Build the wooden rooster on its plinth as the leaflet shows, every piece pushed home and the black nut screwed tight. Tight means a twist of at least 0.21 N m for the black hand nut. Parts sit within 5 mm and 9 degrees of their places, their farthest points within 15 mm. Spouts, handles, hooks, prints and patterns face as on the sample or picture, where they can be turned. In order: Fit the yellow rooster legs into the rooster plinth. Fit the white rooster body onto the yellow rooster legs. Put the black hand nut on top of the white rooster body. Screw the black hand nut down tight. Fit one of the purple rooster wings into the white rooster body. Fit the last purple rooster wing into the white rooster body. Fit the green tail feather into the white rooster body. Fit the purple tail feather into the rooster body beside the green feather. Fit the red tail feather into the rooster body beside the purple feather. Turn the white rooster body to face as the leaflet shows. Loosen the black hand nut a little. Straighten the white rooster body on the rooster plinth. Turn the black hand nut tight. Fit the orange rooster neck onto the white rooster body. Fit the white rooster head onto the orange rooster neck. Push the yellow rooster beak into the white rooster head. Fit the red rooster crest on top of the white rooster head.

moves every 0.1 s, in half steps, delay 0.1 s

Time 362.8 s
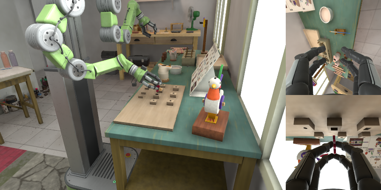C525 R523601499583551476526502596000t519496646i518511646m482505645r482496645e424561454 L521551656556582512420549534040t518528646i518472646m482472646r482528647e467546590

R534460443489478525500
R536460442488476527500
R538460441488476527500e505486522
R538460441488476527500e519492525
R538462441488476527500
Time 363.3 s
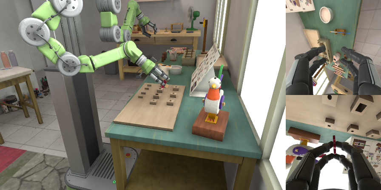C525 R532591485573567486505515599000t519496646i518511646m482505645r482496645e420555455 L521551656556582512420549534040t518528646i518472646m482472646r482528647e467546590

R538460441488476527500
R538462441488476527500
R538462441488476527500e575482516
R538462441488476529500e585484510
R538462441488476529500e592482504
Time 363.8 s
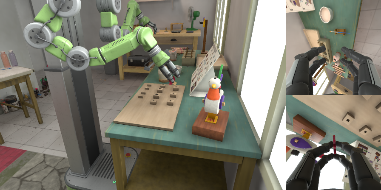C525 R542581471557582493479523595000t519496646i518511646m482505645r482496645e433551461 L521551656556582512420549534040t518528646i518472646m482472646r482528647e467546590

R538460443490476527500e596474498
R538462443488476527500e598466491
R536462442488476527500
R536462442488476527500
R536460442488478527500
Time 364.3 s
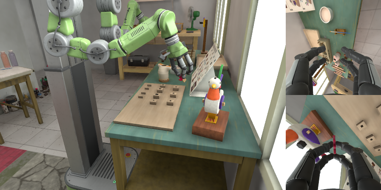C525 R551572456536593494453524585000t519496646i518510646m482505645r482496645e457543460 L521551656556582512420549534040t518528646i518472646m482472646r482528647e467546590

R538460443488478527500
R538460443490476527500
R537462446490476527500
R533464447489478525500
R531466448489478523500
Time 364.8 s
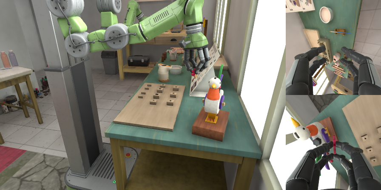C525 R561563441513599490431516570000t519496646i518510646m482505645r482496645e480526454 L521551656556582512420549534040t518528646i518472646m482472646r482528647e466546590

R530468450490480520500
R531470454490480520500
R530474457490482520500
R526480458491482518500
R522490463492486515500
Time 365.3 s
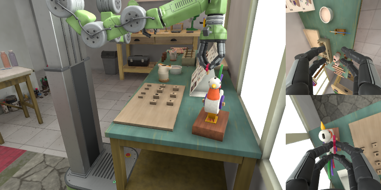C525 R569556429494598483417505555000t519496646i518510646m482505645r482496645e498511450 L521551656556582512420549534040t518528646i518472646m482472646r482528647e466546590

R517502474493490511500
R510506484496492506500t499532477i501453462
R502504493
hold
hold
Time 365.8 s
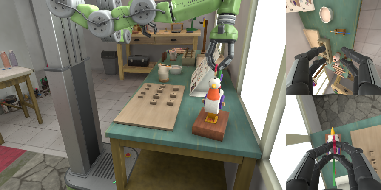C525 R573556422487596477412499547000t518496646i518510646m482505645r482496645e505505448 L521551656556582512420549534040t518528646i518472646m482472646r482528647e466546590

hold
R496502499499500496500
R493504498498498494500
R492504496498498492500
R490504495498498492500
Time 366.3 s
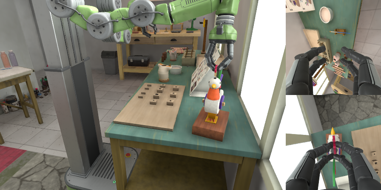C525 R573556423489597476412501547000t518496646i518510646m482505645r482496645e504508448 L521551656556582512420549534040t518528646i518472646m482472646r482528647e466546590

R492510496498498494500
R495514497499498496500
R497514497
R497512497
R497510499
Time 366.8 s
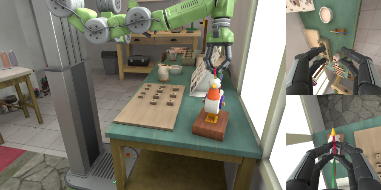C525 R572559422494597475411506545000t518496646i518510646m482505645r482496645e501513449 L521551656556582512420549534040t518528646i518472646m482472646r482528647e466546590

hold
hold
hold
R497508497503502501500
R497510497503504503500
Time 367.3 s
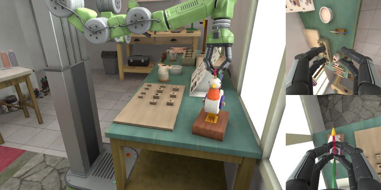C525 R572559422494596474411506545000t518496646i518510646m482505645r482496645e501514449 L521551656556582512420549534040t518528646i518472646m482472646r482528647e466546590

R499512498502506508500
R502514499502506508500
R502518499502506506500
R499522498503504503500
R497526497503502503500
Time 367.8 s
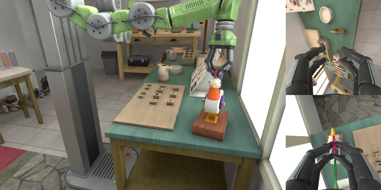C525 R573561422488596476413502550000t518496646i518510646m482505645r482496645e504510448 L521551656556582512420549534040t518528646i518472646m482472646r482528647e466546590

R497526497
R495524497
Rt501533476i500454464
R497524497
hold
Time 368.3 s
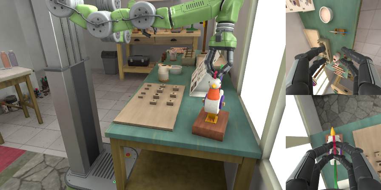C525 R573562422487596476413501550000t518496646i518511646m482505645r482496645e505509448 L520551656556582512420549534040t518528646i518472646m482472646r482528647e466546590

hold
R497512499t500526483i500462475m500467476r500534475
R500504500500500500500t500509495i500485494m500487494r500513493
R500502500500500500500t500499500i500500501m500500501r500500501
Ri500501500m500501500r500499500
Rt500499500m500501500r500499500
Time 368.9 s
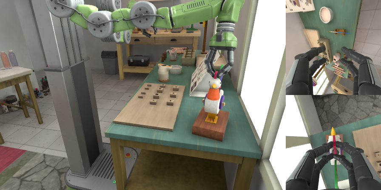C525 R574562422487596475413501550001t518495646i518512647m482506646r482494646e506509448 L521551655556582512420549534040t518528646i518472646m482472646r482528647e467546590

Rt500498500i500501499m500501499r500499499
Rt500493499i500504499m500505499r500494499
Rt500485500i500511500m500512500r500488500
Rt500485500i500513500m500514501r500486500
R496496499t500490501i500508501r500489501
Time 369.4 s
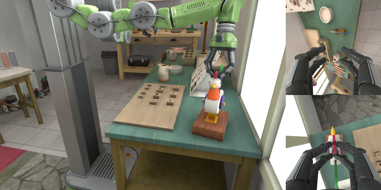C525 R574563422487596476413501550014t518487646i518517646m482511645r482489646e506509448 L521551656556582512420549534040t518528646i518472646m482472646r482528647e466546590

R498482501i500502500m500506501
R499466503i500498500
R501452508505500496500m500502500r500498500
R502452512511500494500m500501500r500499500e501476496
R505468515518500492500e499494490
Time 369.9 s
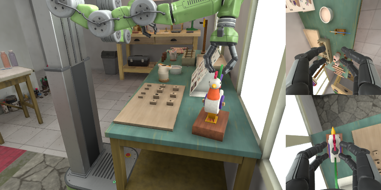C525 R574557423488596477413501550031t518477647i518524647m482522646r482478646e506505448 L521551656556582512420549534040t518528646i518472646m482472646r482528647e466546590

R506492517522500489500e498510486 Le503500501
R506506519525500487500
R508508518527500485500
R506508519527500485500
R506508519527500485500
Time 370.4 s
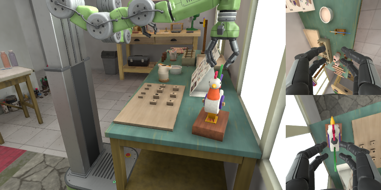C525 R577554428498600496413500550030t518477647i518523647m482523646r482477646e504506445 L521551656556582512420549534040t518528646i518472646m482472646r482528647e466546590

R506508519527500487500
R506508519527500487500
R508508518527500485500
R508508518527500485500
R506508519527500485500
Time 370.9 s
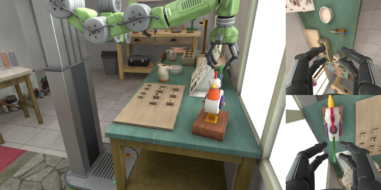C525 R580556434510598519413499550030t518477647i518523647m482523646r482477646e500511441 L521551656556582512420549534040t518528646i518472646m482472646r482528647e466546590

R506508519525500487500
R505508515522500489500
R503504510516500491500
R499502504509500495500
hold
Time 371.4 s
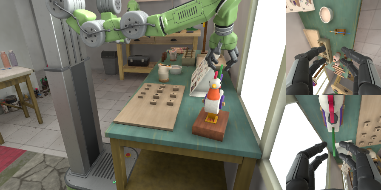C525 R582558439520590538413499550030t518477647i518523647m482523646r482477646e497517438 L521551656556582512420549534040t518528646i518472646m482472646r482528647e466546590

hold
hold
R500514506500498500500
R502530514t500503500i500497500m500498500r500502500
R504540518500498500500t500505500i500495500m500495500r500505500
R505538515t500505500
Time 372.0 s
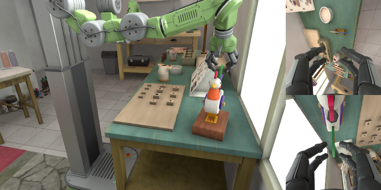C525 R583561441520590539413498549029t518478647i518523646m482522646r482478646e498519439 L521551656556582512420549534040t518528646i518472646m482472646r482528647e466546590

R502524508t500505500i500495500m500495500r500505500
Rt500505500i500495500m500495500r500505500
R496498499t500505500i500495500m500495500r500505500
R496498499t500505500i500495500m500495500r500505500
Rt500505500i500495500m500495500r500505500
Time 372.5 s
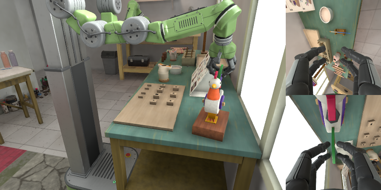C525 R584567443520590539412498548014t518486647i518515647m482515646r482485647e498521440 L521551656556582512420549534040t518528646i518472646m482472646r482528647e466546590

Rt500505500i500495500m500495500r500505500
Rt500500499i500495500m500495500r500505500
Rt500499500i500495500m500499500r500505500
Rt500508497i500491496m500490496r500509496
Rt500522489i500473484m500472484r500527484
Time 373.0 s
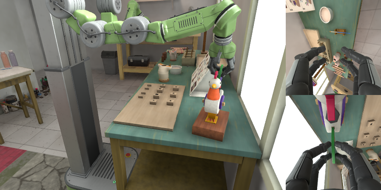C525 R584566443520590539412499548006t518488647i518510647m482511647r482490647e498521440 L521551656556582512420549534040t518528646i518472646m482472646r482528647e466546590

Rt500533480i500459468m500458469r500542468
Rt500535476i500455463m500455463r500545463
Rt500534477i500456464m500455464r500544464
R496498501497500499500r500543465
R495500504496500499500m500456465
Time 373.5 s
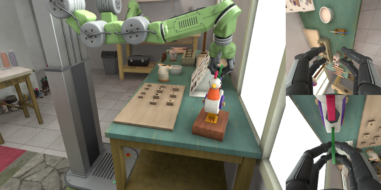C525 R584567443520590539412499548001t518492646i518508646m482509646r482492646e498521440 L521551656556582512420549534040t518528646i518472646m482472646r482528647e466546590

R496506506496500499500
R497512503
R498518501
R497522499
hold
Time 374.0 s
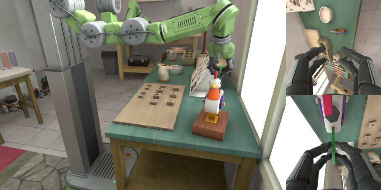C525 R584567444521591536412501548001t518492646i518509646m482509646r482492646e498523441 L520551656556582512420549534040t518528646i518472646m482472646r482528647e466546590

R495522497
Ri500457466
hold
hold
R496510495504500501500
R496500495507500502500
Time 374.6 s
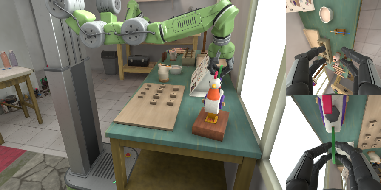C525 R584568445521591536412501548001t518492645i518509645m482509646r482492646e498523441 L520551656556582512420549534040t518528646i518472646m482472646r482528647e467546590

R496496495
R497492497504500501500i500456465
hold
hold
hold
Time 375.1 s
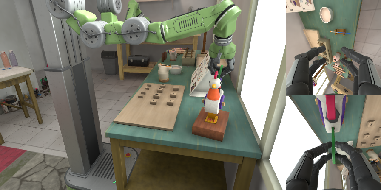C525 R584567444520590539412498548001t518492646i518509646m482509646r482492646e498522440 L521551655556582512420549534040t518528646i518472646m482472646r482528647e466546590

hold
R497496499t500526484i500464476m500464476r500535476
R497498499t500509496i500486494m500486494r500514494
R496500499500500500500t500499500i500500501m500500501r500500501
Rt500499500i500501500m500501500r500499500
Rt500499499i500501499m500501499r500499499
Rt500499499i500502499m500502499r500499499
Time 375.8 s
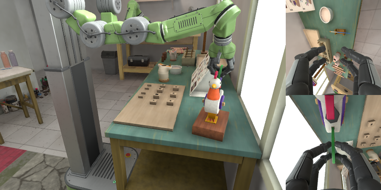C525 R584567444520590539412499548005t518489646i518510647m482511647r482490647e498522440 L521551656556582512420549534040t518528646i518472646m482472646r482528647e466546590

R497500499t500495499i500506499m500505499r500494499
Rt500487500i500513500m500513500r500487500
Rt500487501i500513501m500513501r500486501
R495496497t500497501i500504501m500504501r500496501
R493484492t500497500i500504500m500504500r500496500
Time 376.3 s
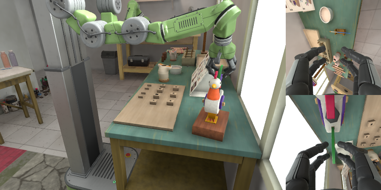C525 R584567444520590539412499548027t518478646i518521646m482521646r482479646e498522440 L521551656556582512420549534040t518528646i518472646m482472646r482528647e466546590

R491468486t500493500i500508500m500507500r500493500
R487452479t500486500i500514500m500514500r500486500
R482442472t500487500i500514500m500514500r500486500
R474444458
R464450442t500496500
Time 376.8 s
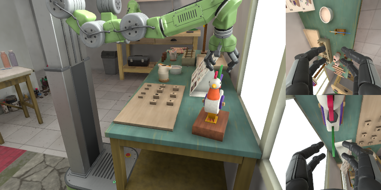C525 R582558440520590539412499548051t518466646i518533647m482533647r482467647e497517438 L521551656556582512420549534040t518528646i518472646m482472646r482528647e466546590

R457460426
R452466417
R449472416
R453474421
R462480437
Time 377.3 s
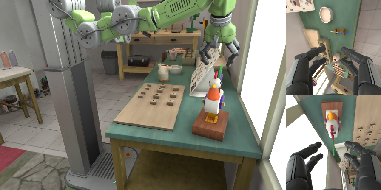C525 R572548421520590539412499548060t518462646i518538646m482538646r482462646e491511429 L521551656556582512420549534040t518528646i518472646m482472646r482528647e466546590

R473484456
R485490480
R494496494
hold
hold
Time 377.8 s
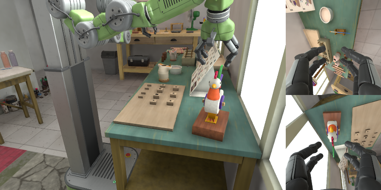C525 R566545412520590539412499548060t518462646i518538646m482538646r482462646e489508425 L521551655556582512420549534040t518528646i518472646m482472646r482528647e466546590

hold
hold
hold
hold
hold
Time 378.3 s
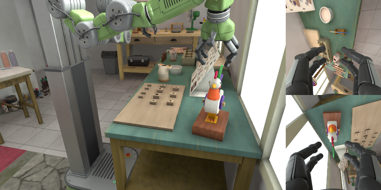C525 R566545412520590539412499548060t518462646i518538646m482538646r482462646e489508425 L521551656556582512420549534040t518528646i518472646m482472646r482528647e466546590

hold
hold
hold
hold
hold
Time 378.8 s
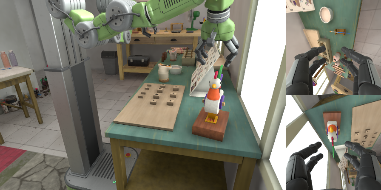C525 R566545412520590539412499548060t518462646i518538646m482538646r482462646e489508425 L521551656556582512420549534040t518528646i518472646m482472646r482528647e466546590

done
